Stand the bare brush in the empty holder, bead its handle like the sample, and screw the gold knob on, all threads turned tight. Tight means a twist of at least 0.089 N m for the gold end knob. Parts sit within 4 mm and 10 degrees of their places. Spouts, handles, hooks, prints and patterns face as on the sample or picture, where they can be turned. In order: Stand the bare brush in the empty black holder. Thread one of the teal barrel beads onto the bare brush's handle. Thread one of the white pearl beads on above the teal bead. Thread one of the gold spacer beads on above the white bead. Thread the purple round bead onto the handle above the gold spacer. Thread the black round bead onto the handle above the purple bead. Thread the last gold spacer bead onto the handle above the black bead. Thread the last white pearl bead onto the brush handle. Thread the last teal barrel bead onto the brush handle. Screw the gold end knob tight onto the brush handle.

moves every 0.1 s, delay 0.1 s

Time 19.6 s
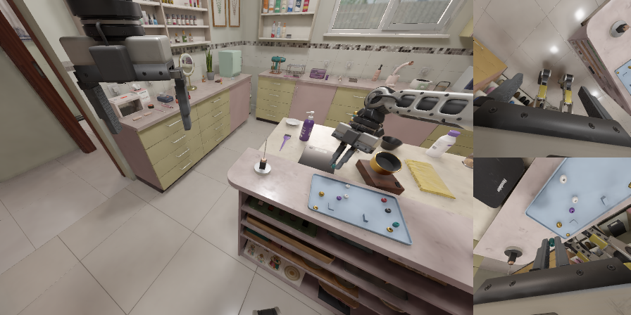C539 R578587347466592481549500413012e610524287 L463534313500600500599500511110e404492274

R455479522500507500500
R456479521500507500500
R457480521500507500500e473490518
R456480521501506501500e470489519
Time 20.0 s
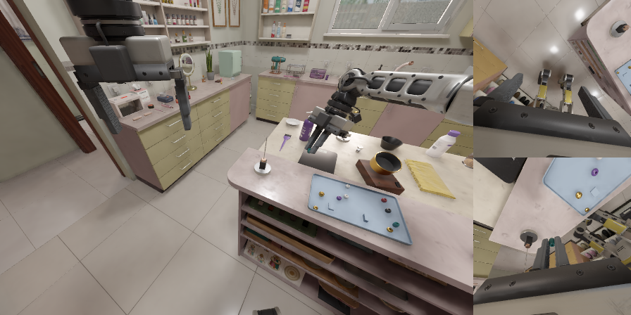C539 R559578357465592484539499408012e600520295 L463534313500600500599500511110e404492274

R456481521501506500500
R458483520500506500500
R463488517500505500500
R470494514500505500500
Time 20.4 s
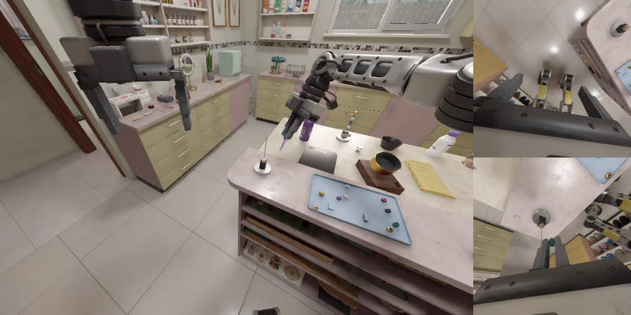C539 R540570366463592488531500405012e586516304 L463534313500600500599500511110e404492274

R476498512
R482500509501502501500
R490501505
R498500502500501500500
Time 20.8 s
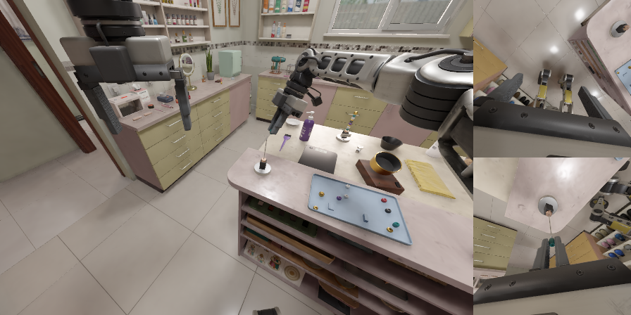C539 R531569370462592490526500404012e576517308 L463535313500600500599500511110e404492274

R500500500
hold
hold
hold
hold
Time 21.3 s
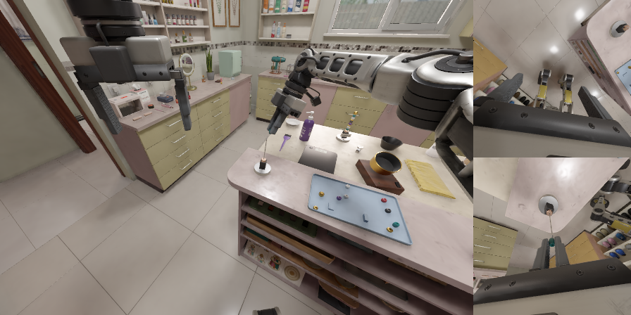C539 R530569370462592490526500403012e575517308 L463534313500600500599500511110e404492274

R495504498
R491507497
R492509497
R496510499
